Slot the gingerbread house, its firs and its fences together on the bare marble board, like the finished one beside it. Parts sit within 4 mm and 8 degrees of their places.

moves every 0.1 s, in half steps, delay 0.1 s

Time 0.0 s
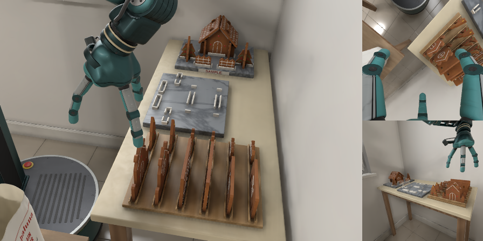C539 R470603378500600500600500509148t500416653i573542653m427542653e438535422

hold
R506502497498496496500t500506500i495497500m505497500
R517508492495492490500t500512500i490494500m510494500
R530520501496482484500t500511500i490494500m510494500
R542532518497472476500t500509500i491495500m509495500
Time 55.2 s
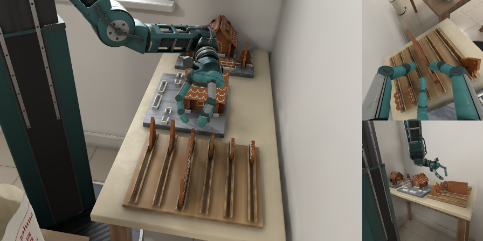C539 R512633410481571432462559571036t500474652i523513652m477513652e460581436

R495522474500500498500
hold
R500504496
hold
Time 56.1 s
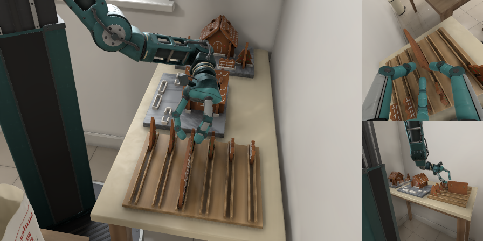C539 R511639403482571431462559571031t500476652i521512653m479512652e459582433

R499514486t500504500i496497500m504498500
Rt500504500i496497500m504498500
R500502498t500504500i495497500m504498500
R500500500t500504500i495497500m504498500
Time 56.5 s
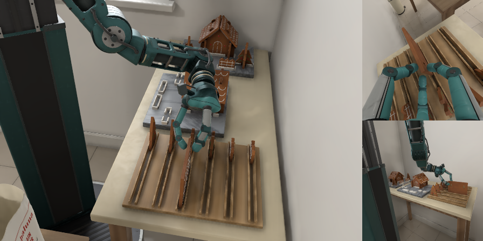C539 R511642401482571432462559571022t500481652i516509653m483510652e459581433

Rt500504500i495497500m504498500
Rt500504500i495497500m504498500
Rt500505500i500500499m504498500
Rt500501499i497498498m501499499
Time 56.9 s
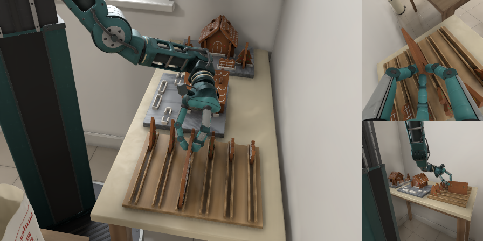C539 R511642401482571432462559571013t500485653i513507654m487507653e460581433

Rt500507496i488493494m508495495
Rt500512493i480489489m515491490
Rt500516491i476486484m520489487
hold
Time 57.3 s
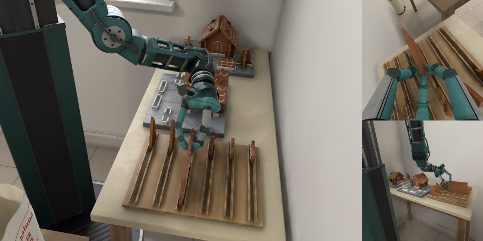C539 R511642401482571432462559571007t500489651i512507653m491505650e459581433

hold
R500498500m516491489
R500484500t500511494
R500466502498500500500
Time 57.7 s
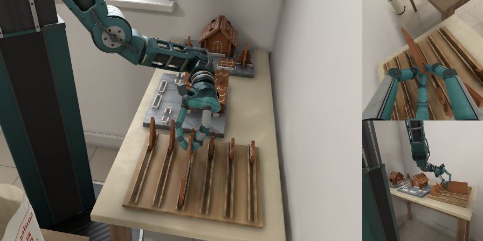C539 R511642401482571432462559571005t500491650i512507653m492504650e459582433

R503438508
R506418519500496500500
R515406545505484493500
R520408574510468485500
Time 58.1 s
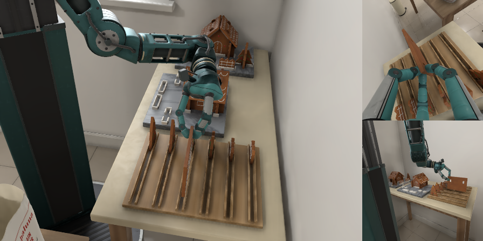C539 R512628404484571431461559571004t500491650i512507653m493504650e453585432

R521420600517448474500
R518434613523434469500
R513448621524426465500
R509456626524426465500
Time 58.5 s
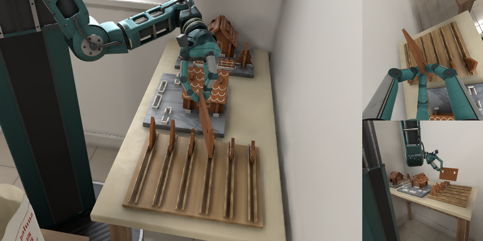C539 R517614422516578440449558563004t500491650i512507653m493504650e443588433

R504466630526424463500
R500472633528424463500
R494482633528424465500
R488490634526424465500
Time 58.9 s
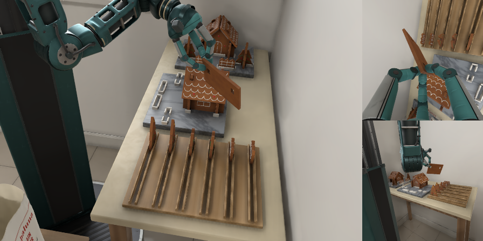C539 R519607449559576474436564542004t500491650i512507653m493504650e428592427

R480504633526428465500
R471522628525434469500
R465552608518454480500
R465576582509474491500
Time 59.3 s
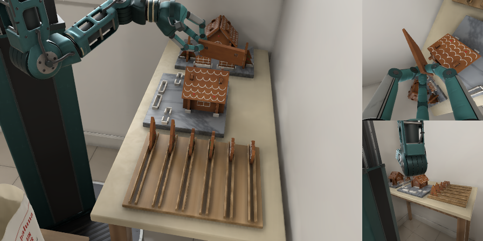C539 R515607479577558525437575520004t500491650i512507653m493504650e418593417

R475580547
R486572516
R492556497502500500500
R495538492
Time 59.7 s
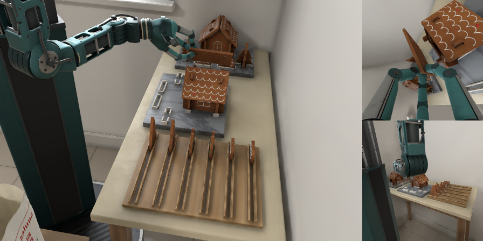C539 R510622488577556532437576517004t500491650i512507653m493504650e419593418

R497518494
R500506498
hold
hold
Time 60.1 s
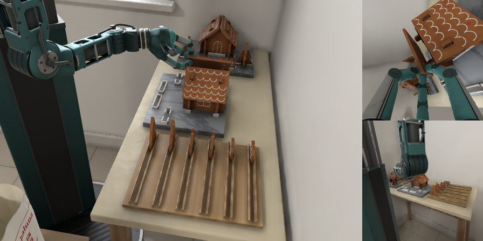C539 R510626487577555532438576518004t500491650i512507653m493504650e419593418

hold
R500506498500502496500
R500512498499504494500
R500512498499504494500
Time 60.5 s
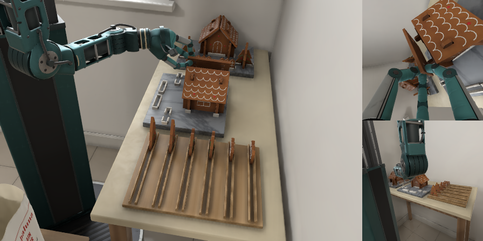C539 R510627487578555531439577518004t500491650i512507653m493504650e419593419

R500510498
R500508496
R500508496
R499508494
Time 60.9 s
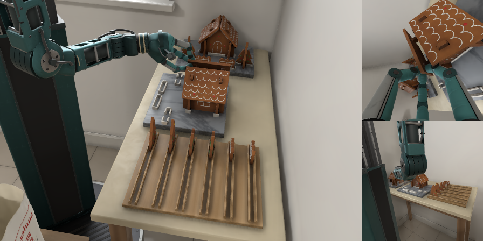C539 R510629486579553530440578519004t500491650i512507653m493504650e420593419

R499510492
R497512490
R497512488
R499508492
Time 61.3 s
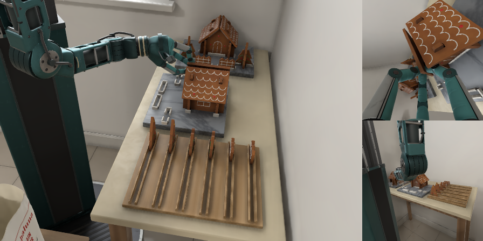C539 R510631485579553530440578519004t500491650i512507653m493504650e419593418

hold
hold
hold
Rt500508495i479488486m513493491
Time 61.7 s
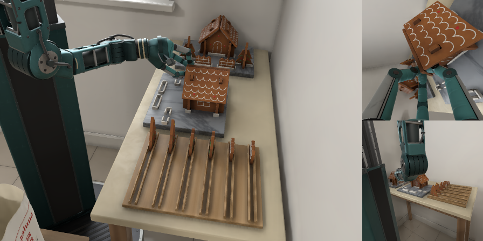C539 R510632484579553530440578519004t500492650i512507653m493504650e419593418

R500500500t500498499i491495493m502499497
Rt500486502i505503498m489506501
Rt500483503i510506500m485509503
R498498500t500483503i511506501m483510504
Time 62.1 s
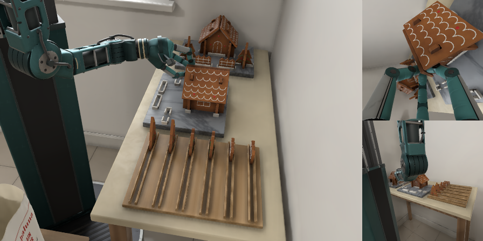C539 R510632484579553530440578519021t500480651i516509651m485509650e419593418

R496496498t500493501i508504501m491505502
R489492495i503501500
R479486488t500501500m501500500
R462476480
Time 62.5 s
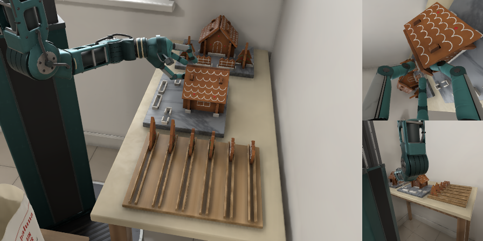C539 R508630483579553530440578519038t500473652i523513652m476514652e418593416

R452468469498504502500
R463472454491514509500
R483484437484526518500
R514500422473536533500
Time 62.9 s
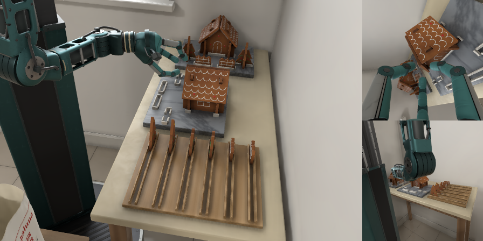C539 R500625474578559520437575520036t500473652i523513652m477513652e414593409

R537514412467544546500
R554520406464540558500
R562524401467534564500
R567526394473520567500
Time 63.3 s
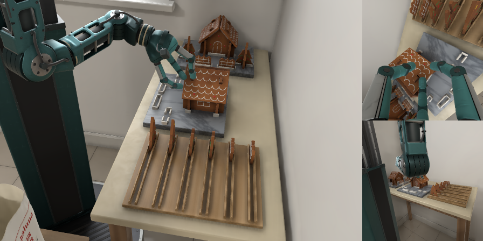C539 R509630454551585485419553525036t500473652i523513652m477513652e420593419

R567528390481508566500
R564526388490496561500
R561526391496488553500
R547528409500484536500
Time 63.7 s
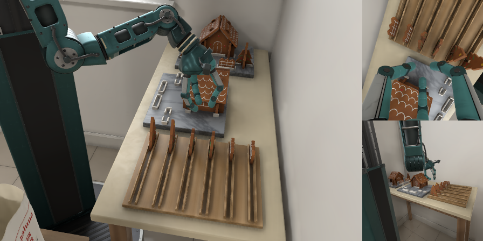C539 R521636431510597477403515521036t500473652i523513652m477513652e437591425

R531530430502486520500
R515528456501490508500
R507524475500494502500
R501514492500498500500
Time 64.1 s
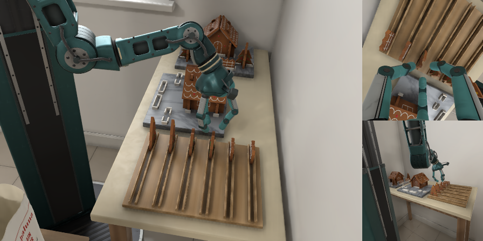C539 R525641421502598478401505514036t500473652i523513652m477513652e442590423

R500506498
hold
hold
R500524496t500503500i498499500m502499500
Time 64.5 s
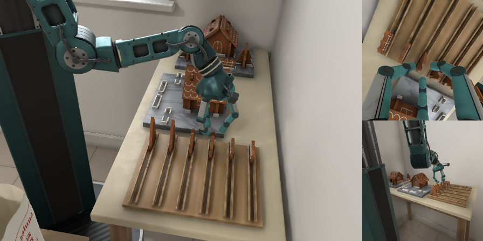C539 R525642420502598478401505514036t500473652i523513652m477513652e442590422

R497546492t500505500i496498500m504498500
R497554488t500505500i496498500m504498500
R499542490t500505500i496498500m504498500
R499528494t500505500i496498500m504497500
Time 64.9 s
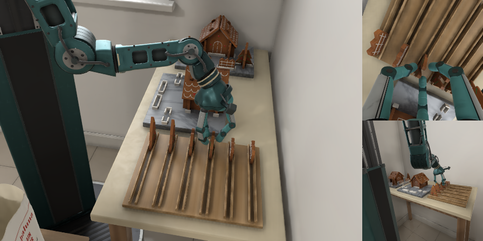C539 R525651419502598478401505514028t500478652i520512652m481511652e441590422

R500514498t500505500i496498500m504497500
Rt500505500i496498500m504497500
R500500500t500505500i496497500m505497500
Rt500505500i496497500m505497500
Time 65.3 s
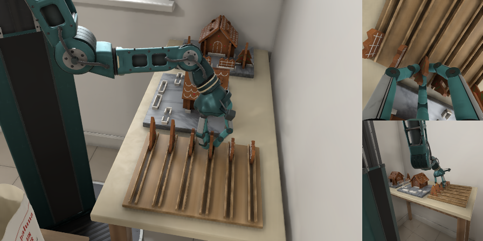C539 R525654418502598478401505514017t500485653i516509653m485508653e442590422

Rt500500499i495497500m502499500
Rt500500499i495497499m500500499
Rt500506498i495497498m506496497
Rt500513495i488493492m514492492
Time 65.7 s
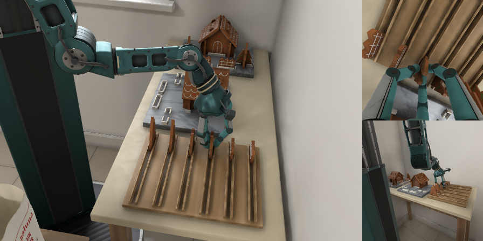C539 R525654418502598478401505514012t500485653i512507653m488507652e441590422

R500498500t500519491i481489487m521488487
R500486500t500519490i481489486m520489487
R498468500
R493444509i484491489
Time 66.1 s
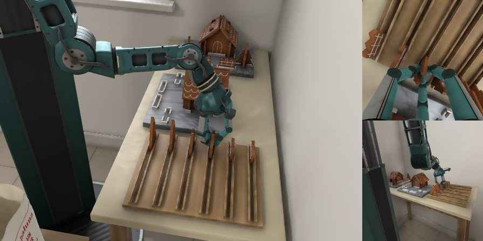C539 R525651418502598479401505514004t500486653i507504650m493504650e441590422

R482424522m517490488
R463418548
R441424573
R423450591
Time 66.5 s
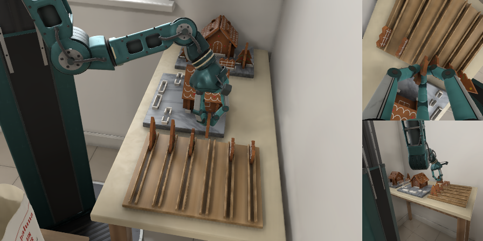C539 R520637425503598479401506514004t500486653i507504650m493504650e438591422

R412480598500502502500
R408516596
R413542588
R429558566
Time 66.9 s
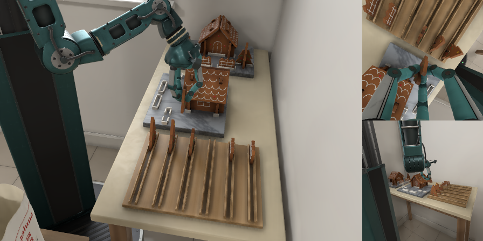C539 R502634444502598478401506515004t500486653i507504650m493504650e430592424

R449558548
R471550527
R485538514
R494520505
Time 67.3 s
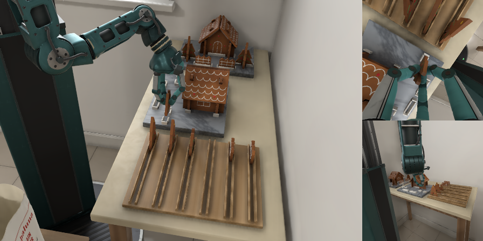C539 R493646453502598478401505515004t500486653i507504650m493504650e425593424

hold
R500500500
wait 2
R500506500
R500514500502500500500
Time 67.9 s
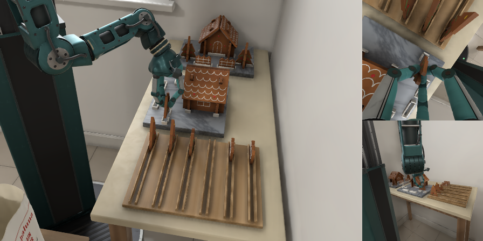C539 R492647453502598479401505515004t500486653i507504650m493504650e425593424

R500516500
R500516500
R500514500
R500512500
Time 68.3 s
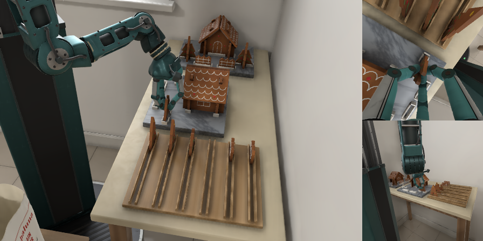C539 R492650453502598479401505515004t500486653i507504650m493504650e425593423

R500510500
R500508500
hold
hold
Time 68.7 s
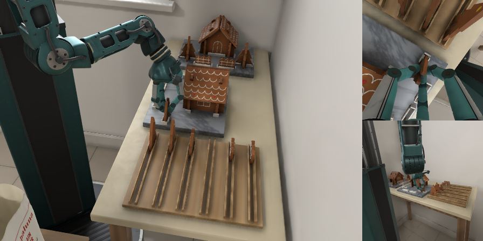C539 R492652453502598479401505515004t500486653i507504650m493504650e425593424

R500502500t500515492i488493492m513493491
R500500500t500505498i496498498m505497498
Rt500499500i501500500m499500500
Rt500499500i501501500m499501500
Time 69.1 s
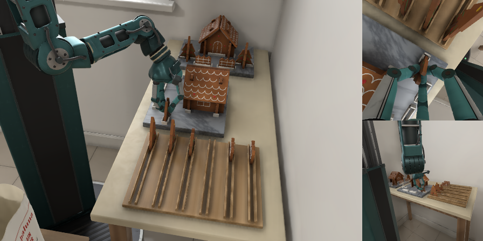C539 R492652453502598479401505515005t500484654i507504650m493504651e425593423

Rt500499500i502501500m498501500
Rt500499499i502501500m498501500
R500498500t500496499i506504501m493504501
R500494500t500490499i513507502m486508501
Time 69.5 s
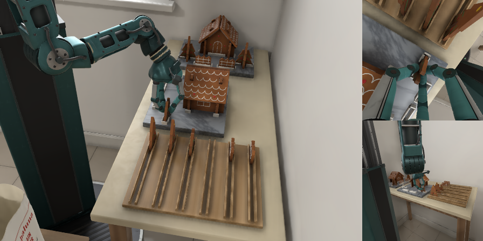C539 R492652453502598479401505515010t500482653i510505650m491505651e425593423

R502482504t500491499m488507501
R503470506t500495499
R501448512i504502501m497502501
R503434512
